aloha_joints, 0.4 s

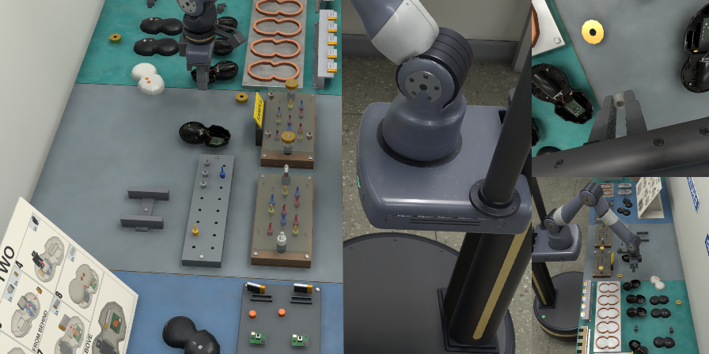R joints 25 51 83 0 46 -24, 506 -203 861, 1 0 -100, 2 100 0, 14. Torso joints 528. Base. Camera 313 1020 1902, 3 -67 -74, -100 -5 0
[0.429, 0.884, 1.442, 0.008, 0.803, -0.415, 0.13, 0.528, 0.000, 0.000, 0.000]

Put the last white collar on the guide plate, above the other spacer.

[0.344, 0.678, 1.652, 0.002, 0.806, -0.325, 0.00, 0.528, 0.000, 0.000, 0.000]
